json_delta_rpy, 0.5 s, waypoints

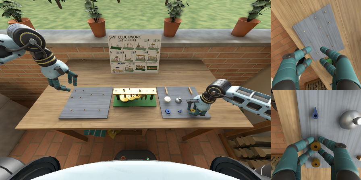R 374 -361 27, 0 0 -100, 100 1 0, 10, tips 19 -13 131, 19 13 131, -19 13 131, -19 -13 131. L 425 333 211, 0 0 -100, 89 -46 0, 21, tips 19 19 131, 19 -18 131, -19 -19 131, -19 18 131. Base. Head 0 52. Camera 128 0 552, 61 0 -79, 0 -100 0

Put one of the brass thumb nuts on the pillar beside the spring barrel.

{"right": {"rotation": {"roll": -0.1, "pitch": 0.0, "yaw": 0.0}, "grip": 0.00, "thumb": {"thumb_x": 0.0, "thumb_y": 8.1, "thumb_z": 0.0}, "index": {"index_x": 0.0, "index_y": -9.1, "index_z": -0.9}, "middle": {"middle_x": 0.0, "middle_y": -9.8, "middle_z": -0.8}, "ring": {"ring_x": 0.0, "ring_y": 9.7, "ring_z": -0.8}}, "left": {"position": {"x": 0.2, "y": -0.1, "z": 0.0}, "thumb": {"thumb_x": 0.0, "thumb_y": 0.5, "thumb_z": 0.0}, "index": {"index_x": 0.0, "index_y": -0.3, "index_z": 0.1}, "middle": {"middle_x": 0.0, "middle_y": 0.2, "middle_z": 0.0}, "ring": {"ring_x": 0.0, "ring_y": -0.5, "ring_z": 0.4}}, "base": {"forward": -0.1, "left": 0.2, "turn_left": 0.0}}
